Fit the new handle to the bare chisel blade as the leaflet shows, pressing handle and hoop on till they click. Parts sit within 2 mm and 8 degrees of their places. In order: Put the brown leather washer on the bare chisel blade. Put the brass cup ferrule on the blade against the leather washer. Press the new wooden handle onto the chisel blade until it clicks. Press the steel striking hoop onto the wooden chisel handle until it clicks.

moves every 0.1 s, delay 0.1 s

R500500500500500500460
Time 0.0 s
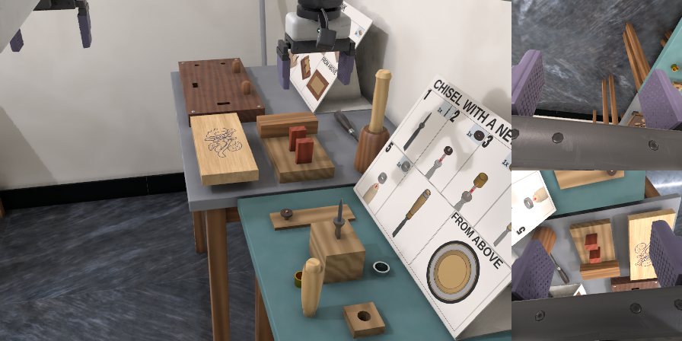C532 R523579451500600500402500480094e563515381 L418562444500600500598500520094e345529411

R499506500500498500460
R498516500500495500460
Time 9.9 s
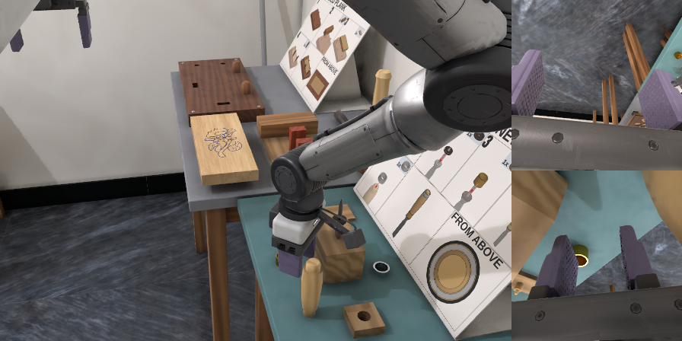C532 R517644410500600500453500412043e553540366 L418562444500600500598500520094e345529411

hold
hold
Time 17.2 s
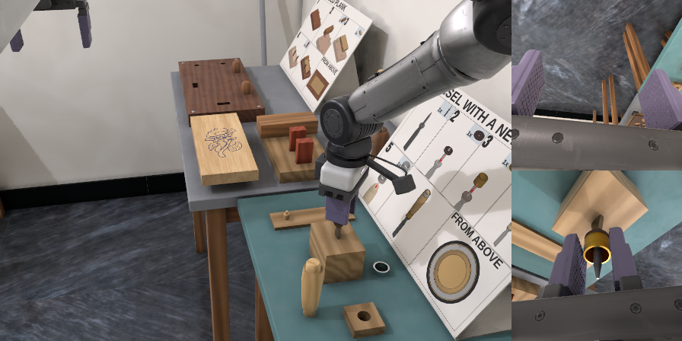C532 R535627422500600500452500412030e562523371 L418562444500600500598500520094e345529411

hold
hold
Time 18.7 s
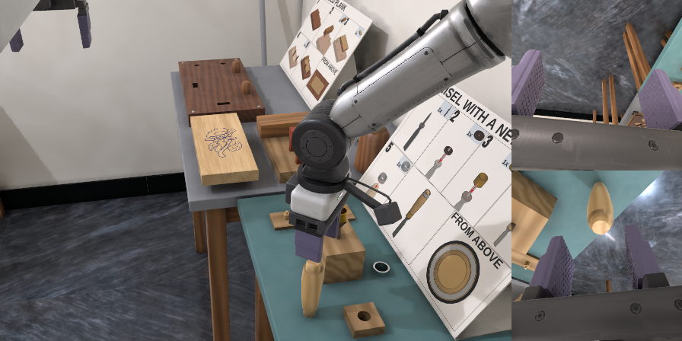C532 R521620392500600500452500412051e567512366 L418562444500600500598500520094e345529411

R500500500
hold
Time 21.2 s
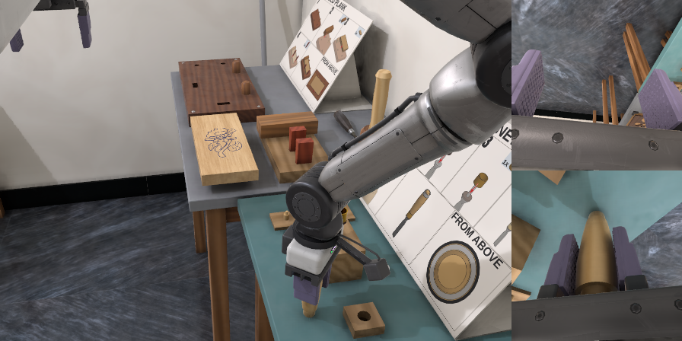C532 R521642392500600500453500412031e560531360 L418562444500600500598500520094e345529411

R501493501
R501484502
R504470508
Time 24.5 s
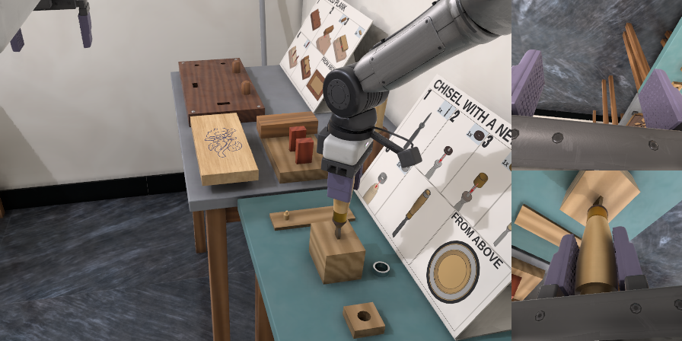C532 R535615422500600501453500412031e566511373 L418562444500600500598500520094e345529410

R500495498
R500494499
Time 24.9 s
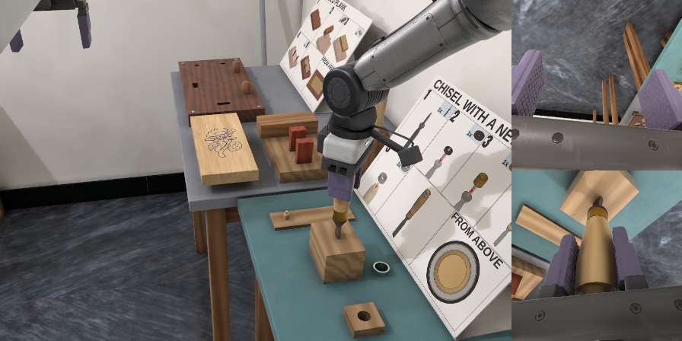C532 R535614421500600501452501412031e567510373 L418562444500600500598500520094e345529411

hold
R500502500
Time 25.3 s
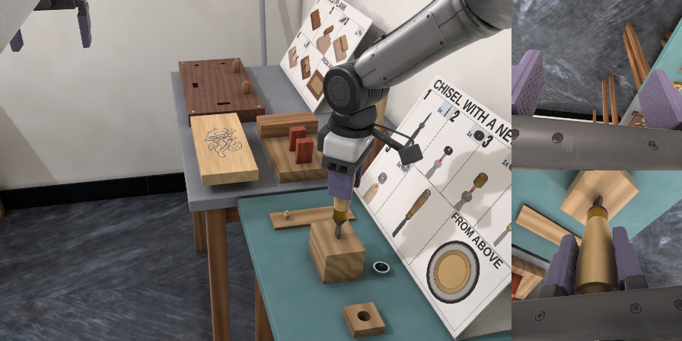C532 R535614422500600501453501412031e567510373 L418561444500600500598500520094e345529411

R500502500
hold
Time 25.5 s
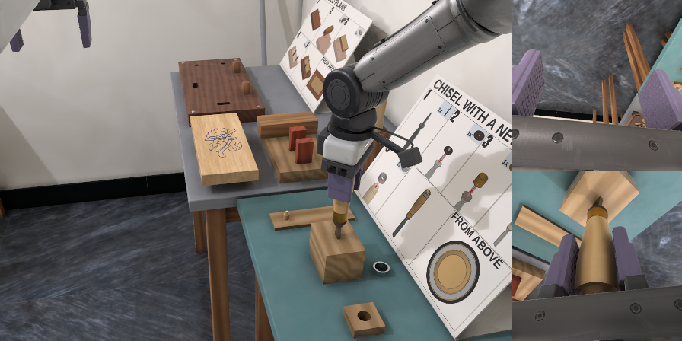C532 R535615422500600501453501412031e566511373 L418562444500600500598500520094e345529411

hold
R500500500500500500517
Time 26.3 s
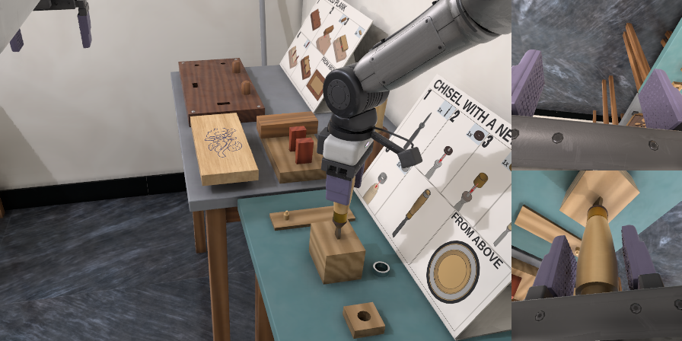C532 R535615422500600500453500412048e566511373 L418562444500600500598500520094e345529411

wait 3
R500489499
R503477499
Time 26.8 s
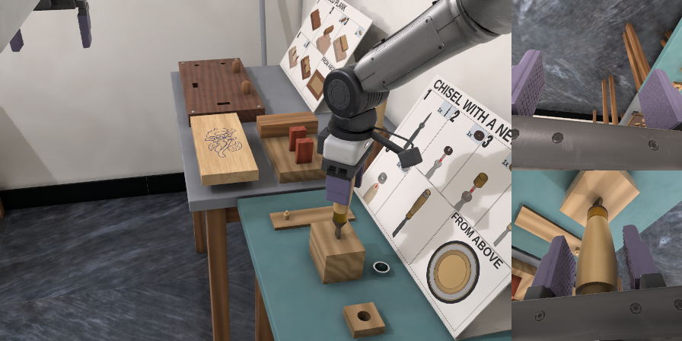C532 R535615422500600500453500412048e566511373 L418562444500600500598500520094e345529411

R513467498
R523469495
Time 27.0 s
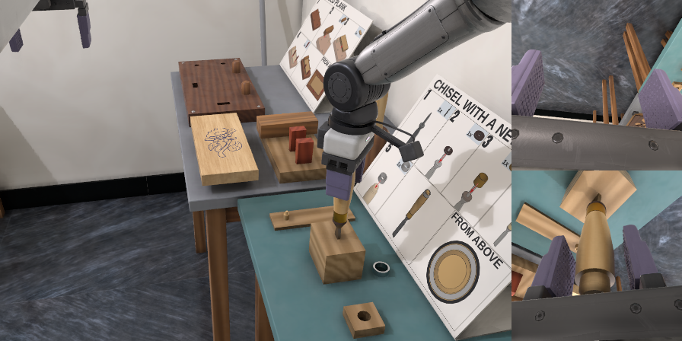C532 R536611421500600501452500412048e568506374 L418562444500600500598500520094e345529411

R532490492
R536518490
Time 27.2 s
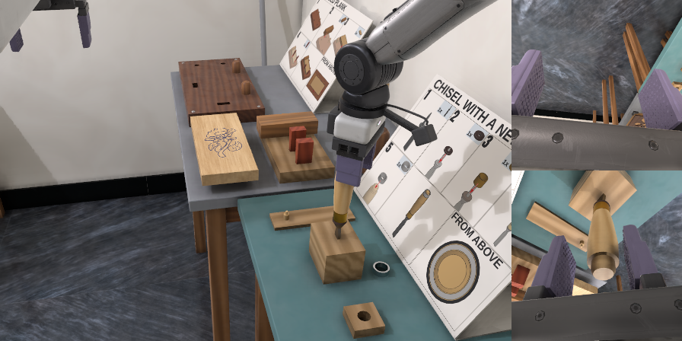C532 R540604421500600501453501412048e569496376 L418562444500600500598500520094e345529411

R532539490
R525547492
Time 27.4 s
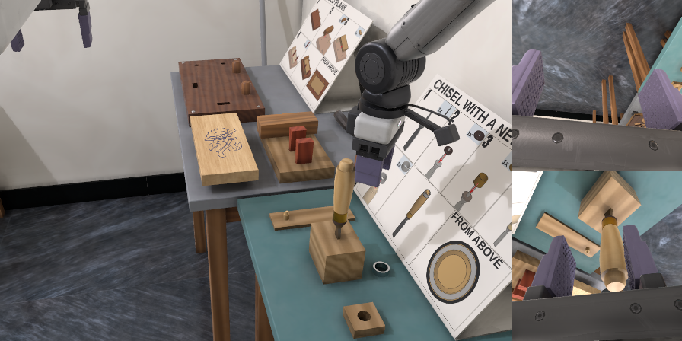C532 R548607419500600501453500412048e569494376 L418562444500600500598500520094e345529411

R517551496
R512553497
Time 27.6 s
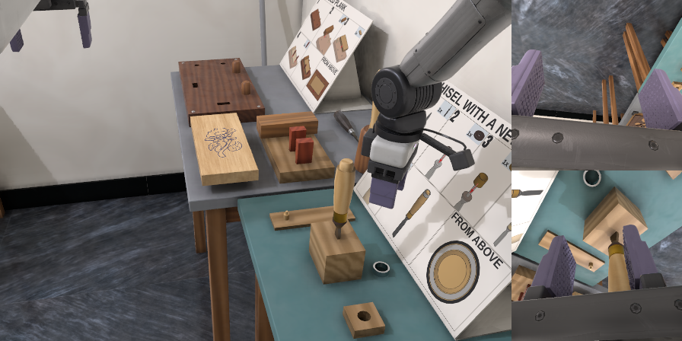C532 R553616417499600500452500412048e568503373 L418562444500600500598500520094e345529411

R507555498500500499500
R504553499
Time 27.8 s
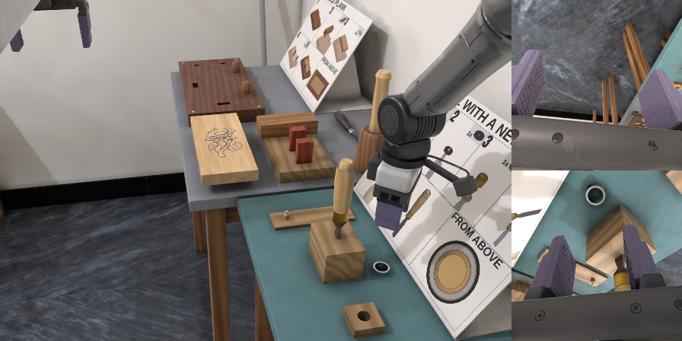C532 R556627417499600500453500412048e566514371 L418562444500600500598500520094e345529411

R501545500
R500533500
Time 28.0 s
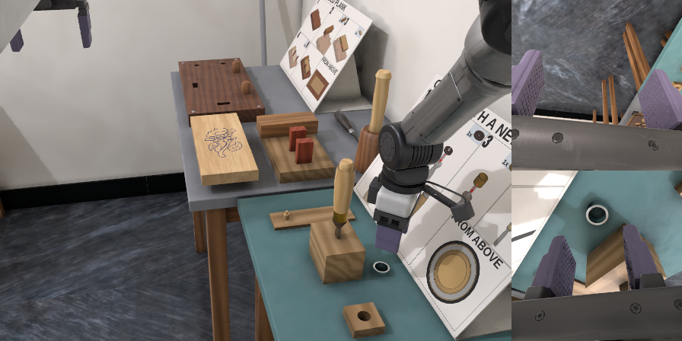C532 R557638416500600500452500412048e562525369 L418562444500600500598500520094e345529411

R500517501
hold
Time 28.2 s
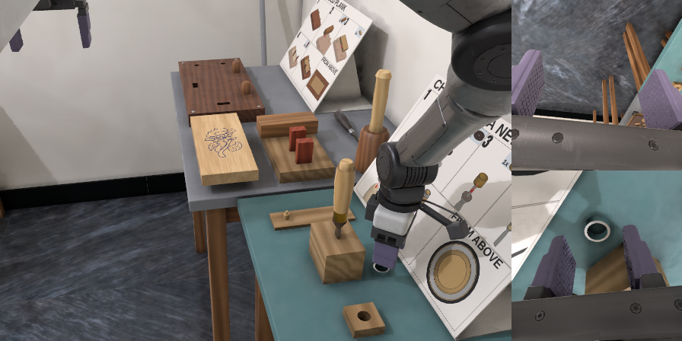C532 R557645416500600500453500412048e558532369 L418562444500600500598500520094e345529411

R500500501
hold
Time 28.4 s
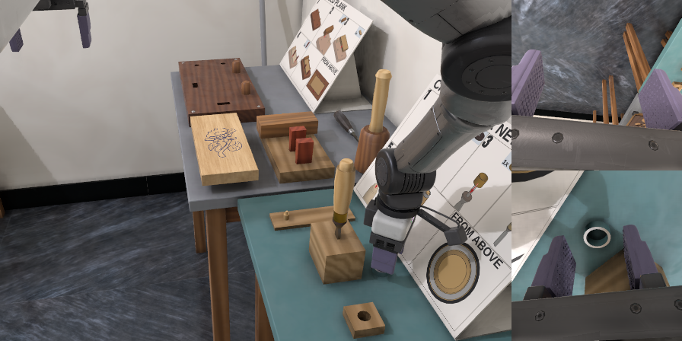C532 R557647416500600500453500412048e557534369 L418562444500600500598500520094e345529411

R499502500
R500506500
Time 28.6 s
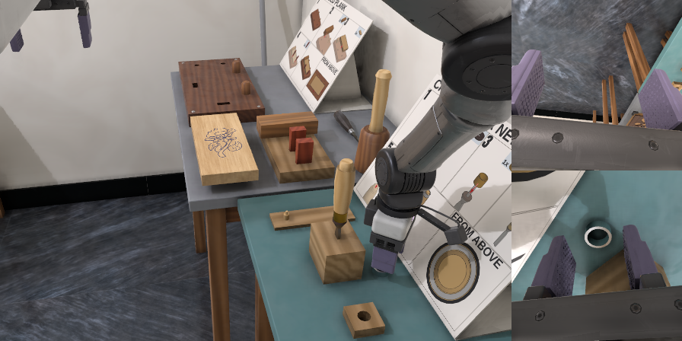C532 R557647416500600500453500412048e557534369 L418562444500600500598500520094e345529411

R500511501
R500514500
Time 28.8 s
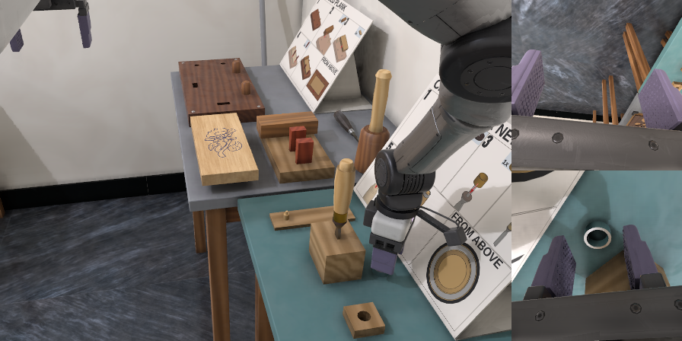C532 R557648416500600500453500412048e556535369 L418562444500600500598500520094e345529411

R499515500
R500511500
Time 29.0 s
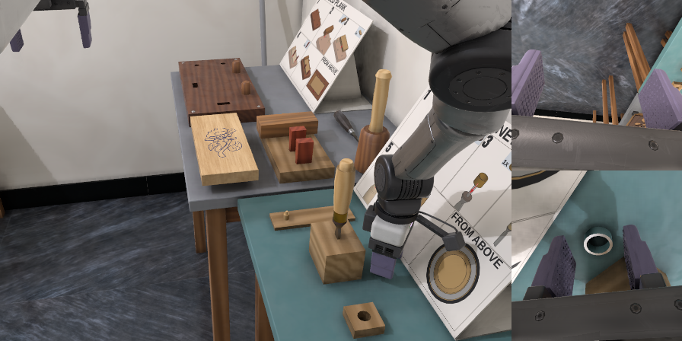C532 R557651416500600500453500412048e554537369 L418562444500600500598500520094e345529411

R500507500
R501503500
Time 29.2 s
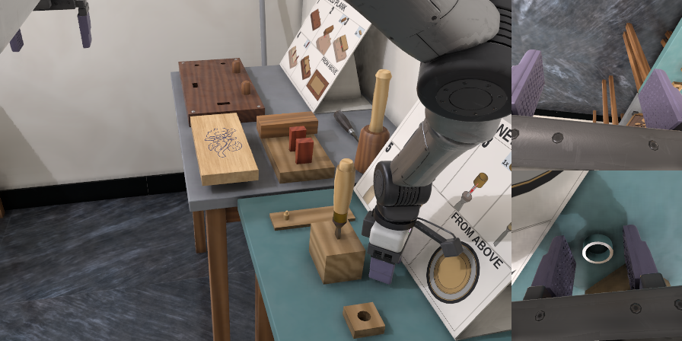C532 R557653416500600500453500412048e552540370 L418562444500600500598500520094e345529411

hold
hold
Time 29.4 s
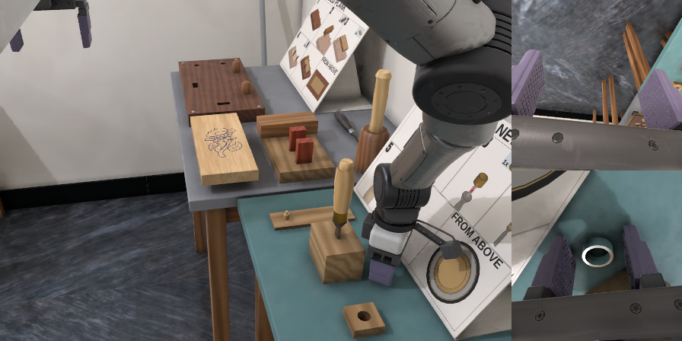C532 R557654416500600500453500412048e552541370 L418562444500600500598500520094e345529411

hold
R500500500500500500460
R500500500500500500460
R500500500500500500460
hold
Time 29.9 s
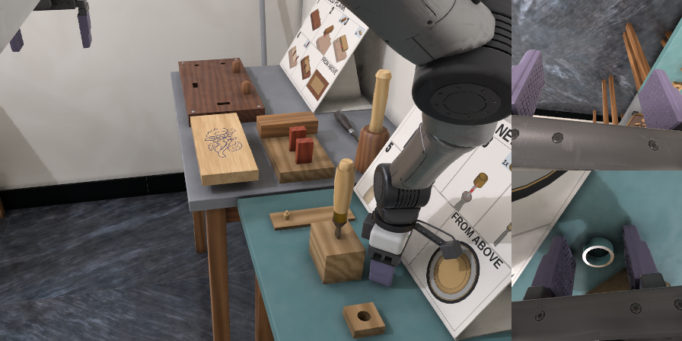C532 R557654416500600500453500412048e552541370 L418562444500600500598500520094e345529411

R500500500500500500460
R500500500500500500465
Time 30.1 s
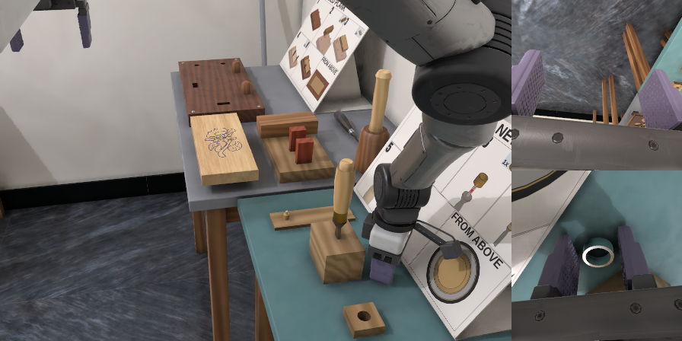C532 R557654416500600500453500412035e552541370 L418562444500600500598500520094e345529411

hold
hold
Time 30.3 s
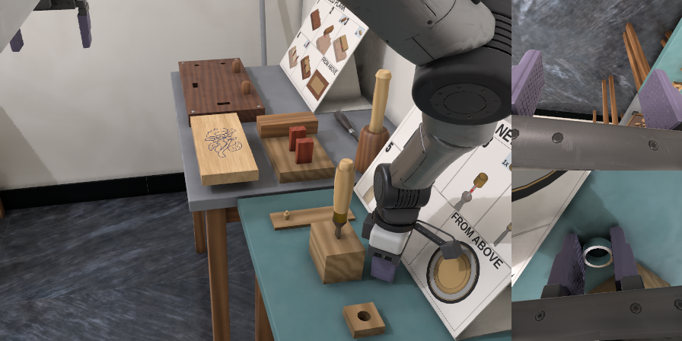C532 R557654416500600500453500412027e552541370 L418562444500600500598500520094e345529411

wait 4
R500494500
R500486500
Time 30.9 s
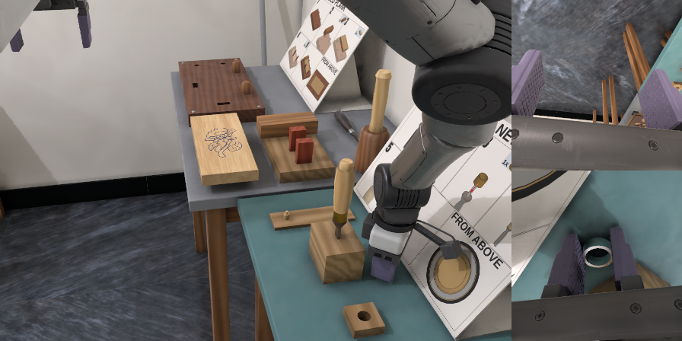C532 R557654416500600500453500412027e552541370 L418562444500600500598500520094e345529411

R501474500
R500464500
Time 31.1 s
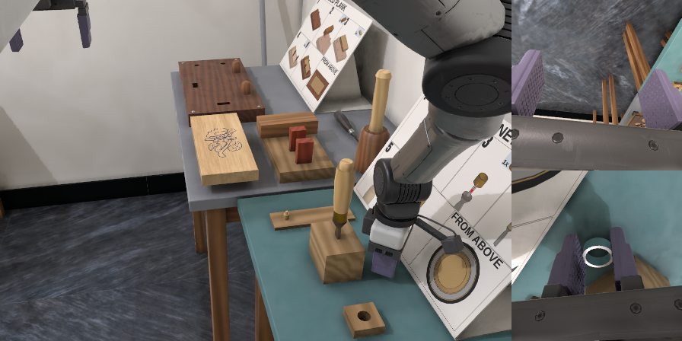C532 R557650416500600500453501412027e554538369 L418562444500600500598500520094e345529411

R500455500
R500450500
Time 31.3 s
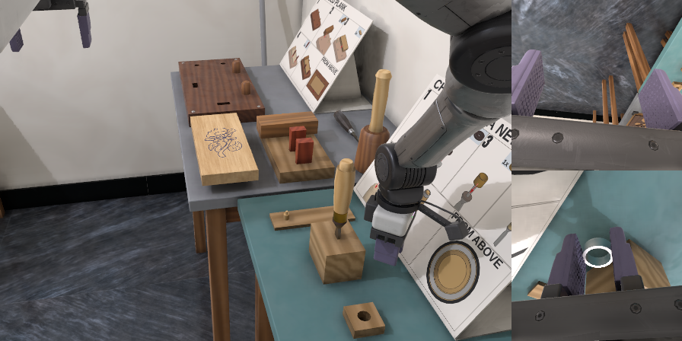C532 R557642416501600501453501412027e558532369 L418562444500600500598500520094e345529411

R500447501
R499447501499500501500
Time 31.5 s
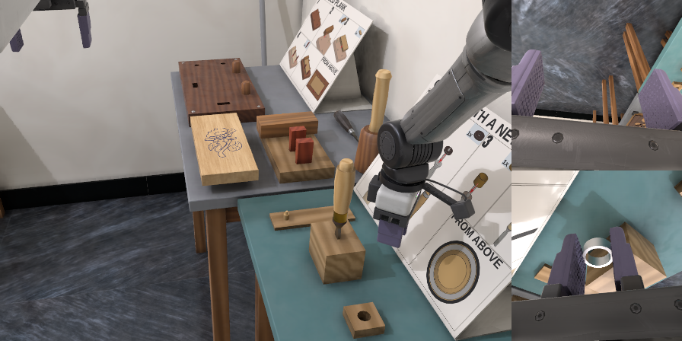C532 R557632416501600501453501412027e563522369 L418562444500600500598500520094e345529411

R497447501
R494448502
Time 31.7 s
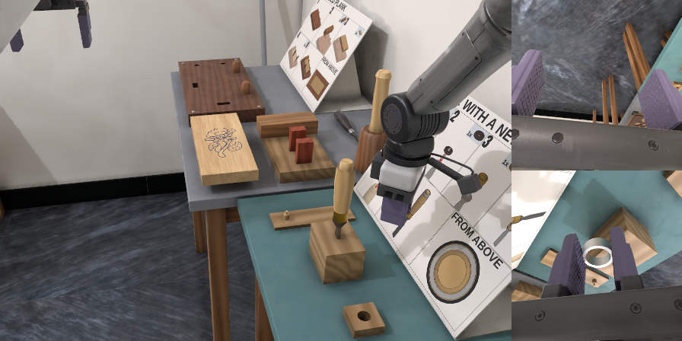C532 R557621416500600500453500412027e567510371 L418562444500600500598500520094e345529411

R488450503
R480453505
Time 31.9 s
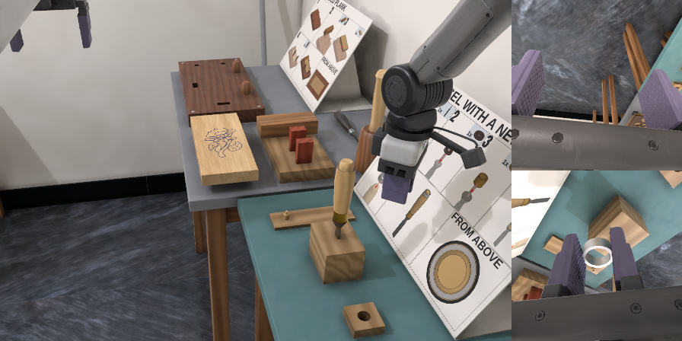C532 R555610417500600500453500412027e569498374 L418562444500600500598500520094e345529411

R469462507
R462473509
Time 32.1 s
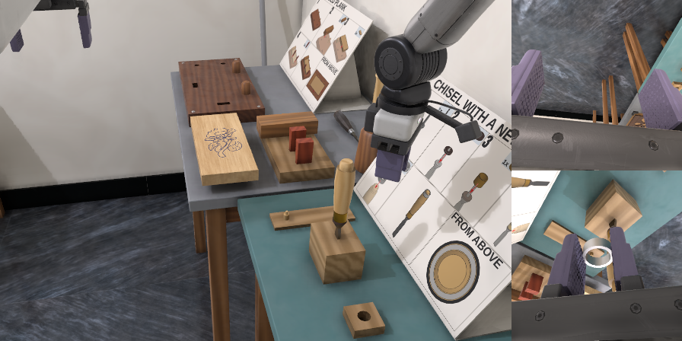C532 R551601418500600500453500412027e569487378 L418562444500600500598500520094e345529411

R463486508
R471495506
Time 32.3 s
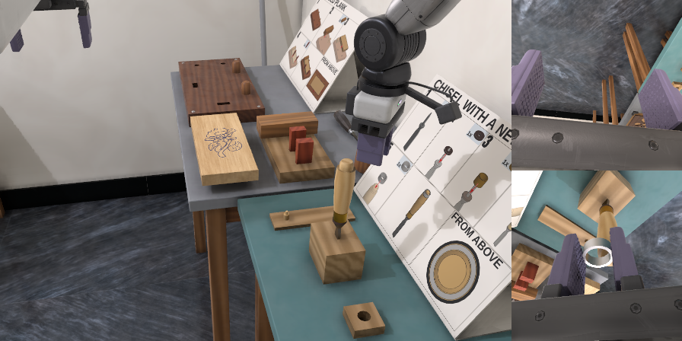C532 R543596420500600500453500412027e569484379 L418562444500600500598500520094e345529411

R484499504
hold
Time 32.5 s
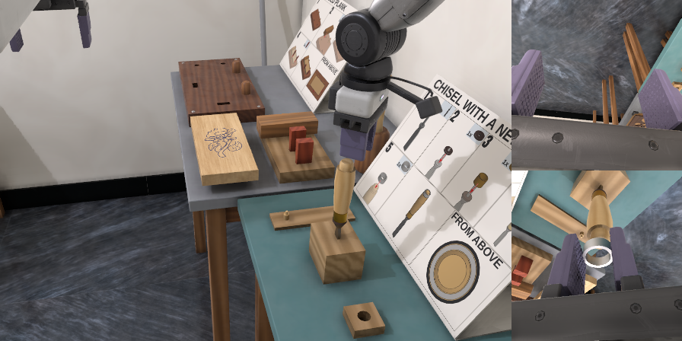C532 R537595421500600500452500412027e569486378 L418562444500600500598500520094e345529411

hold
hold
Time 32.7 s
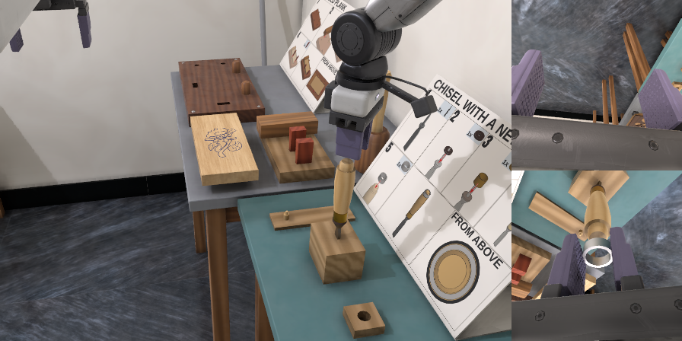C532 R537595421500600500453500412027e569487378 L418562444500600500598500520094e345529411

hold
hold
R500506499
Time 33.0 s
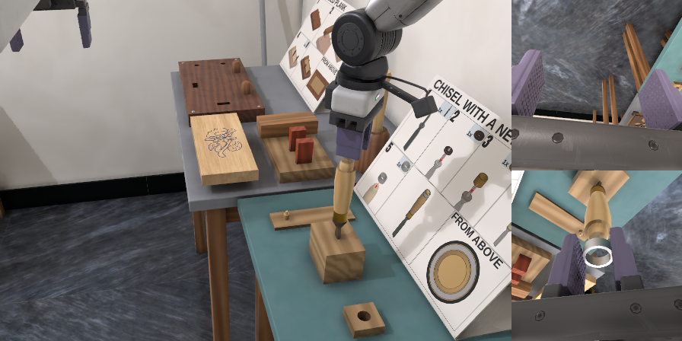C532 R537595421500600500452500412027e569487378 L418562444500600500598500520094e345529411

R500512499
R500513499
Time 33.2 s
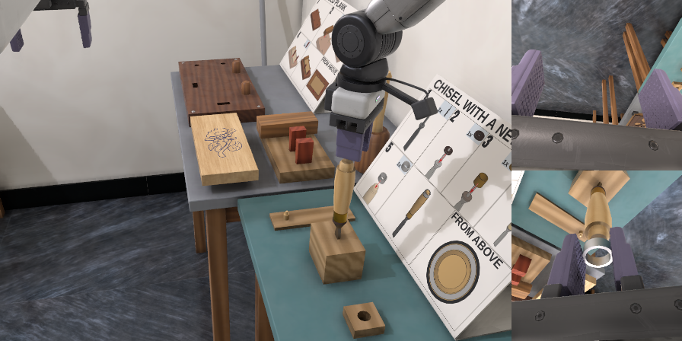C532 R537597421500600500452500412027e569488378 L418562444500600500598500520094e345529411

R500509500
R500507501
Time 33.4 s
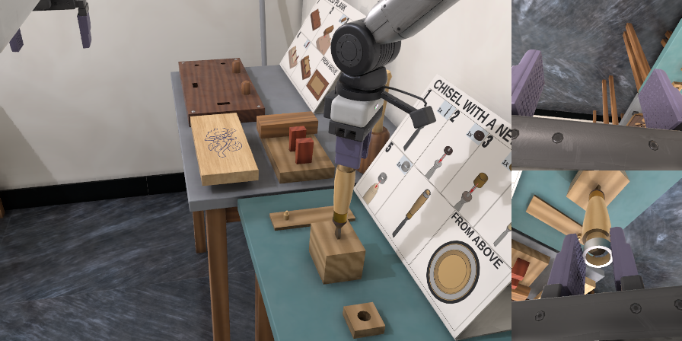C532 R537599421500600500452500412027e569492377 L418562444500600500598500520094e345529411

R500507500
R500507500
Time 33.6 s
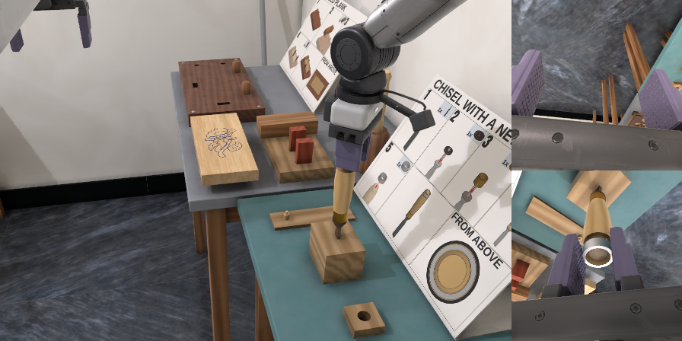C532 R537601421500600500453500412027e569494376 L418562444500600500598500520094e345529411

R500506500
R500505500
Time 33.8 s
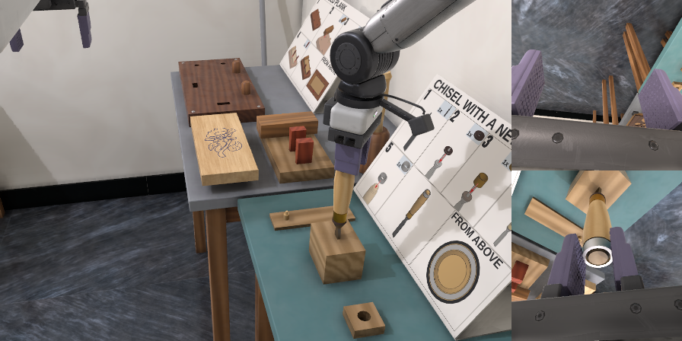C532 R537602421500600500452500412027e569495376 L418562444500600500598500520094e345529411

R500506500
R500506499
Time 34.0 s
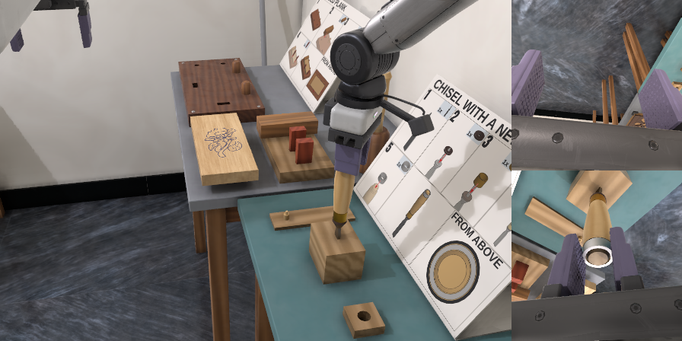C532 R537602421500600500453500412027e569496376 L418561444500600500598500520094e345529411

hold
hold
R500500498
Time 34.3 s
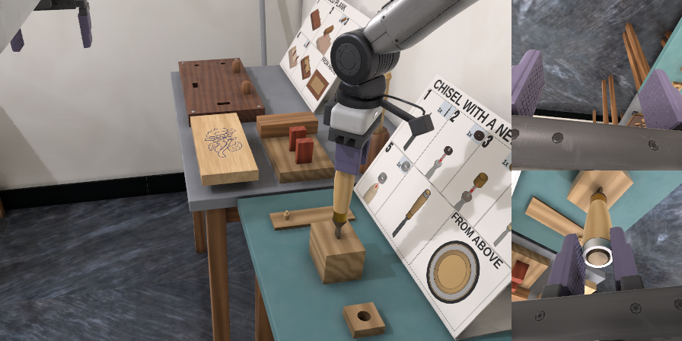C532 R537602421500600500453500412027e569496376 L418562444500600500598500520094e345529410

R500495498
hold
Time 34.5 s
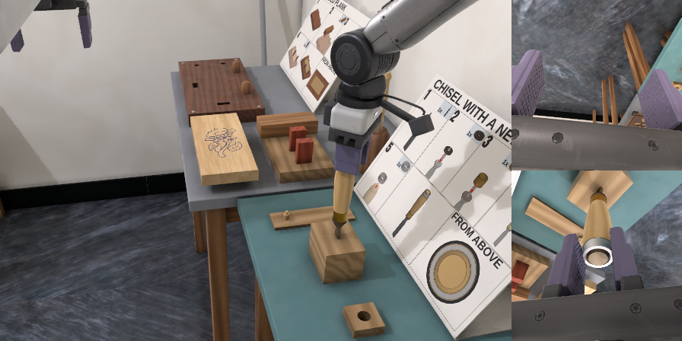C532 R537602421500600500453500412027e569496376 L418562444500600500598500520094e345529410

R500496500
hold
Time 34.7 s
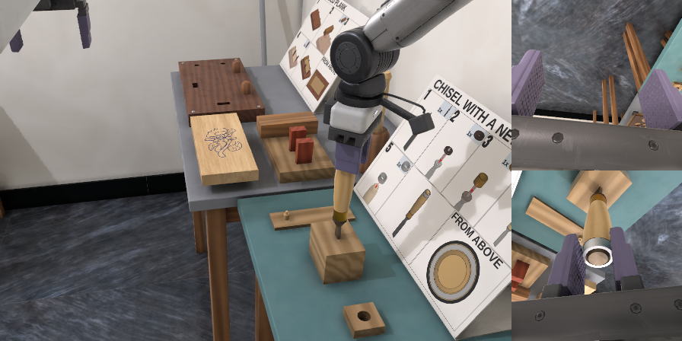C532 R537601421500600500452500412027e569494376 L418562444500600500598500520094e345529411

hold
R500502500
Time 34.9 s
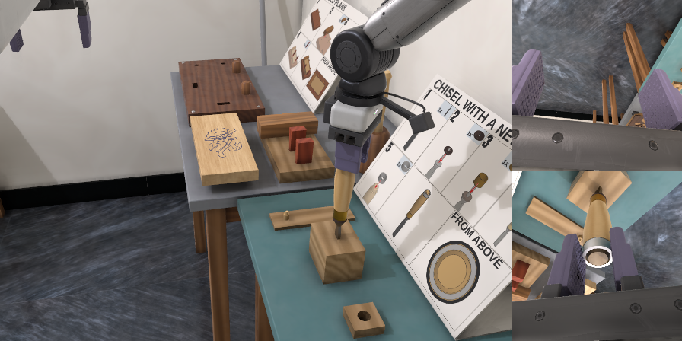C532 R537601421500600500452500412027e569494376 L418562444500600500598500520094e345529411

R500505500
hold
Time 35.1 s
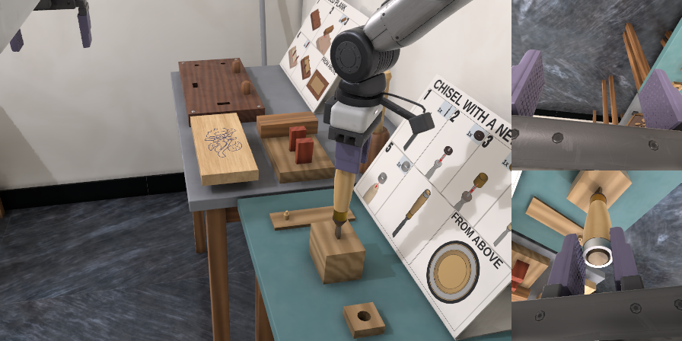C532 R537602421500600500452500412027e569495376 L418561444500600500598500520094e345529411

hold
hold
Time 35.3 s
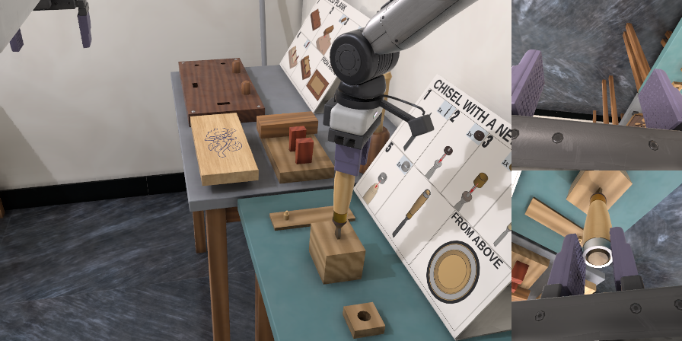C532 R537602421500600500452500412027e569496376 L418562444500600500598500520094e345529411

R500501499500500500517
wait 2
R500501500
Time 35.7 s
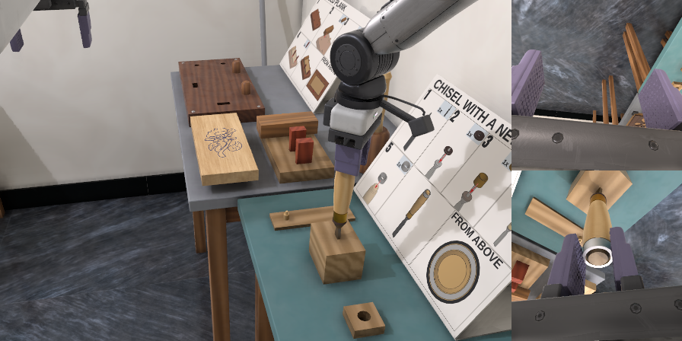C532 R537602421500600500453500412027e569496376 L418562444500600500598500520094e345529411

hold
hold
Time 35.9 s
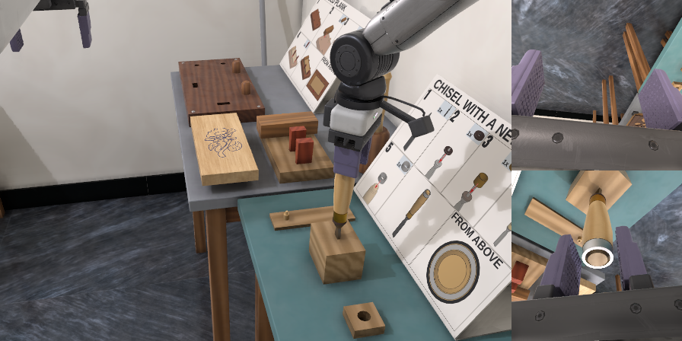C532 R537603421500600500453500412041e569496376 L418562444500600500598500520094e345529411

hold
hold
R498492501500500500540
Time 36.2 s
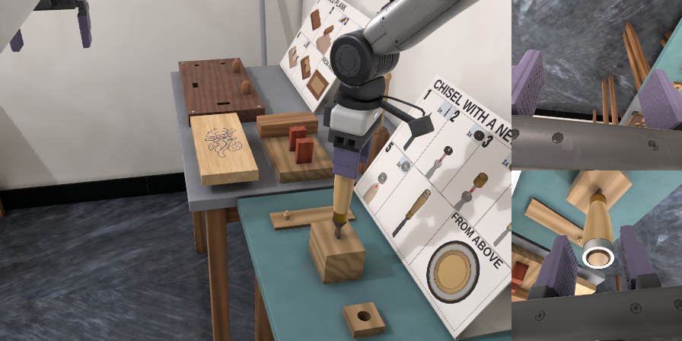C532 R537603421500600500452500412044e569496376 L418562444500600500598500520094e345529411

R494484503500500500540
R487474508500500500540
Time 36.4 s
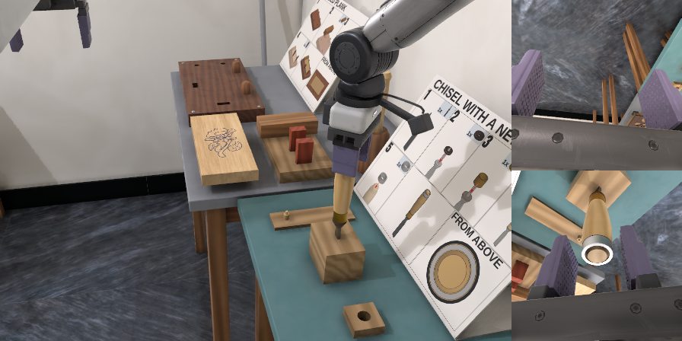C532 R536601421500600500452500412044e569495376 L418562444500600500598500520094e345529411

R478470512500500500540
R471469516500500500539
